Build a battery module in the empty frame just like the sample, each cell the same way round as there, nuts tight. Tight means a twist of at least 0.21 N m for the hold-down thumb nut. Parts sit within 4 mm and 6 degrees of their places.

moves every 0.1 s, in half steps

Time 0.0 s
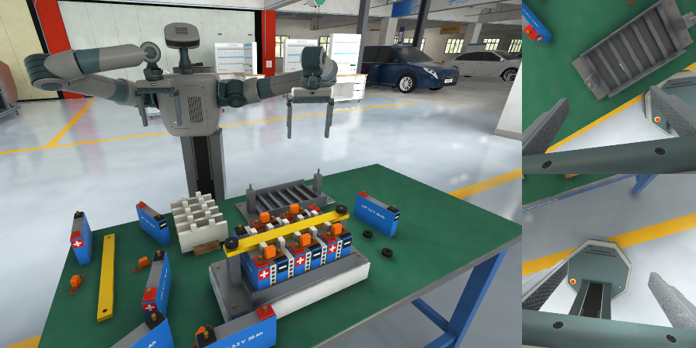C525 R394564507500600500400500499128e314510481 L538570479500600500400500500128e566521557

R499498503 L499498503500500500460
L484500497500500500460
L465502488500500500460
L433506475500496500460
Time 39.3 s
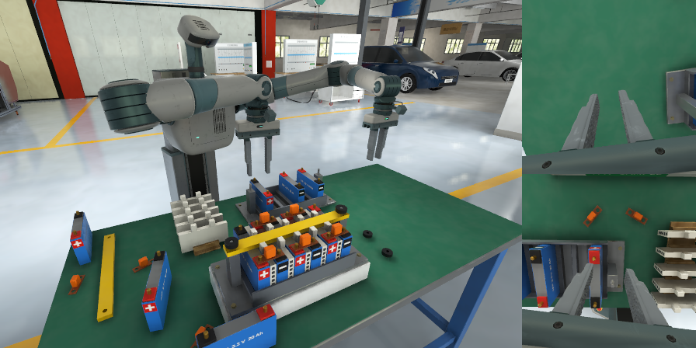C525 R491587436500600500404500474050e426523385 L604594481500600500409500458032e582519563

R485472375500546500500e423492474
R485478375500546500500e428492479
R485482373498546501500
R484486371498546501500
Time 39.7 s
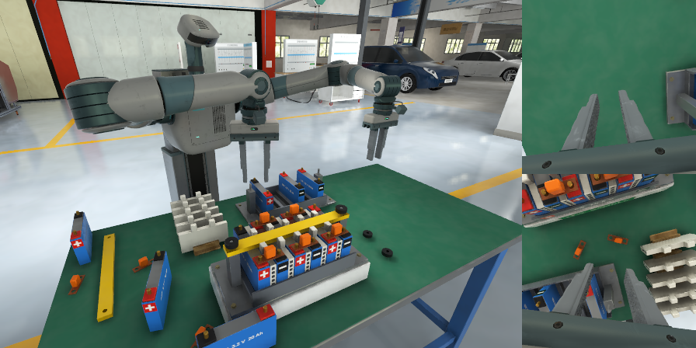C525 R490584418500600501400500497050e413522380 L604594481500600500409500458032e582519564

R484488371497548499500
R485488373497548499500
R485488373498548501500
R485488373498546501500
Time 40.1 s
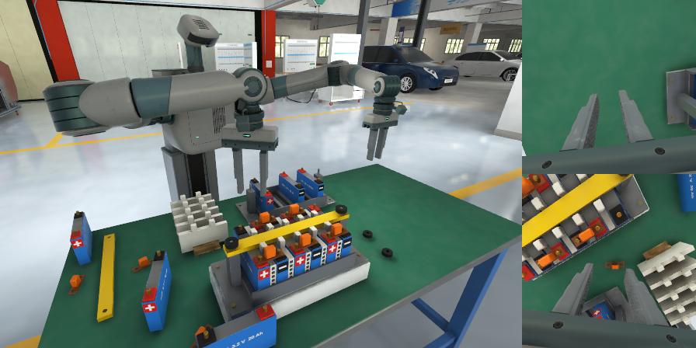C525 R487582393500600501404500528050e404522378 L604594481500600500409500458032e582519564

R485490373498546501500
R484494371497546499500
R485496373497546499500
R485500373497548499500
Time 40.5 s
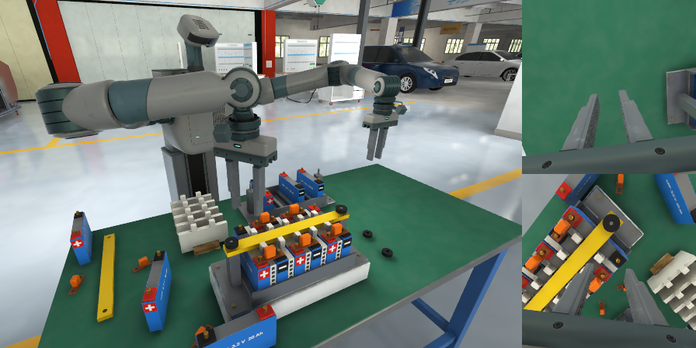C525 R485581371500600501415500553050e400523378 L604594481500600500409500458032e582519564

R485502373498548501500e509504501
R486508372498548501500e522502503
R487516374498546501500
R488524376497546499500
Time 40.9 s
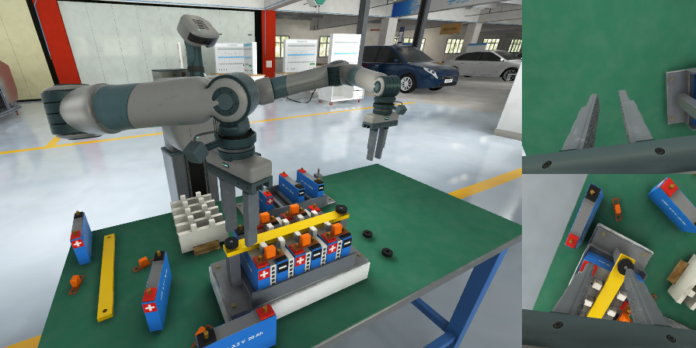C525 R483583349500600501433499575050e402524378 L604594481500600500409500458032e582519564

R487540380497544499500
R486554385497542499500
R489572405498534501500
R491582427498526501500
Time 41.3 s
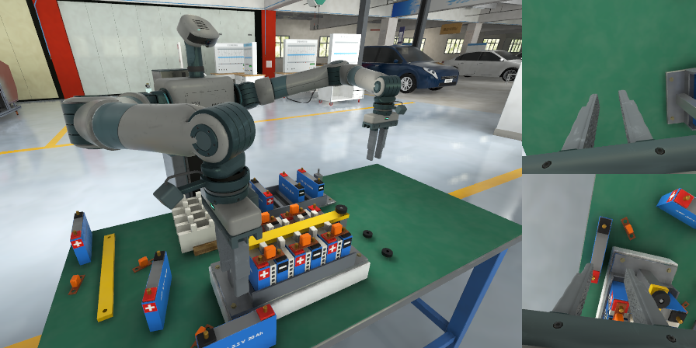C525 R481592331500600501453499588050e410529379 L604594481500600500409500458032e582519564

R497578457
R497562478496508499500
R499536492
hold
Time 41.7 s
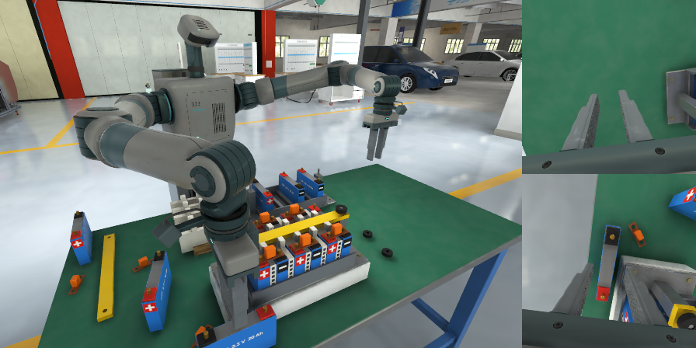C525 R481603326500600500457500590050e413535379 L604594481500600500409500458032e582519564

hold
hold
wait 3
R499498504
hold
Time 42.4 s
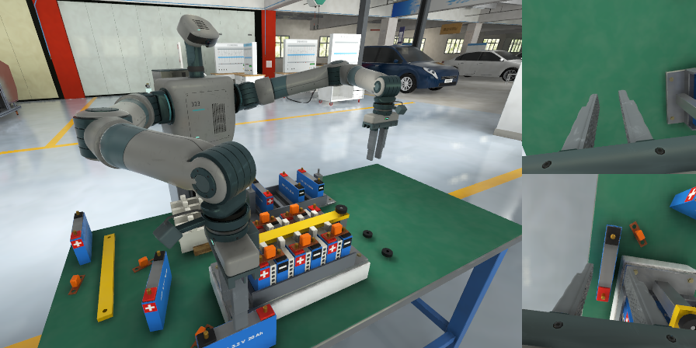C525 R481603326500600500457500590050e413535379 L604594481500600500409500458032e582519564

hold
hold
R499520503502500499500
R500544500
R502566499
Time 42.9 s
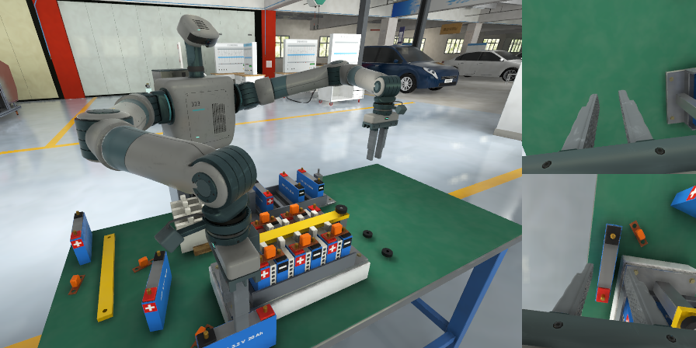C525 R482606326500600500457500590050e413537379 L604594481500600500409500458032e582519564

R502572499
R500560500
R496544501
R496524501
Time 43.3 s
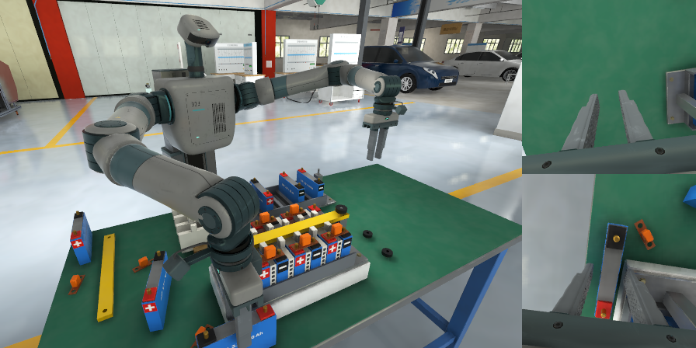C525 R482616326500600501457499590050e415543379 L604594481500600500409500458032e582519564

R497512503500500500460
R499502503500500500460
R499496503500500500460
R499496503500500500490
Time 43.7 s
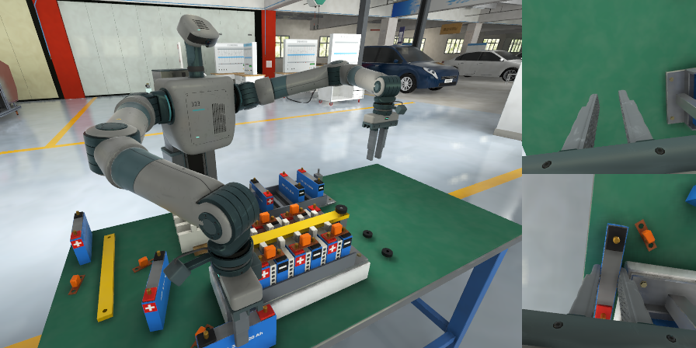C525 R482618326500600501457499590027e415544379 L604594481500600500409500458032e582519564

R499496503500500500490
R499496503500500500490
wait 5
R497474503
R494450502
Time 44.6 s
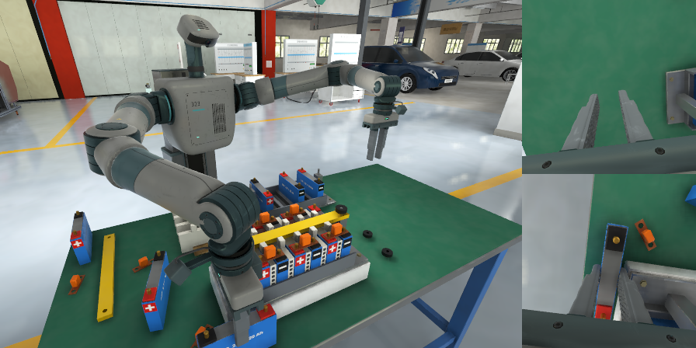C525 R482617326500600501457499590027e415544379 L604594481500600500409500458032e582519564

R485414499
R469390495
R441384487
R417394482
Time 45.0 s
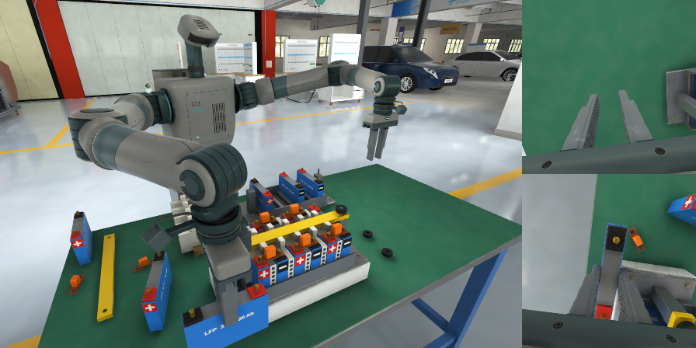C525 R478603325500600501457499590027e411536378 L604594481500600500409500458032e582519564

R398410489
R392422505
R398432537500498500500
R407440570500496500500
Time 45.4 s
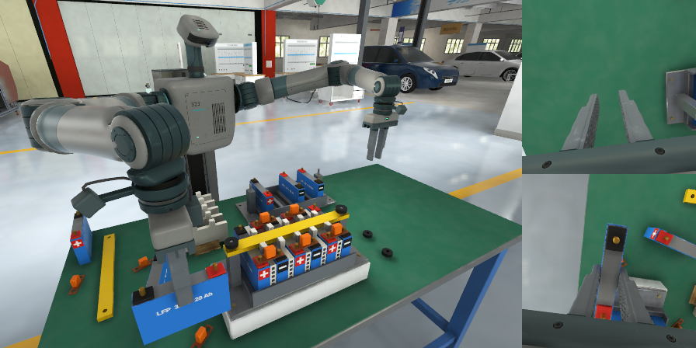C525 R459588326500600500457500590027e393529376 L604594481500600500409500458032e582519564

R423450600500486500500e380478505
R437458619502478499500e392482509
R455466630502468499500
R472472635502460499500
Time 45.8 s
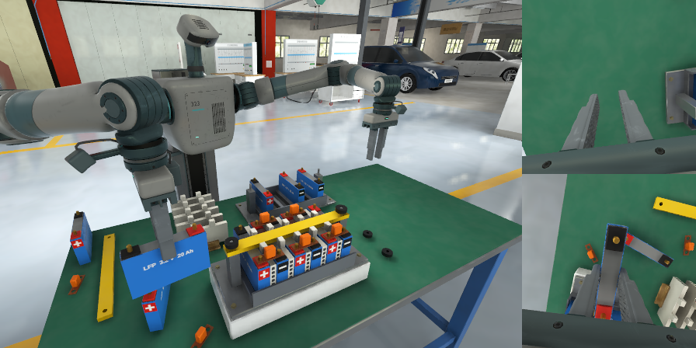C525 R449583342500600500448500585027e372526377 L604593481500600500409500458032e582519564

R491476635503454501500
R508478636503452501500
R524480635503452501500
R534480634500452500500e525484498
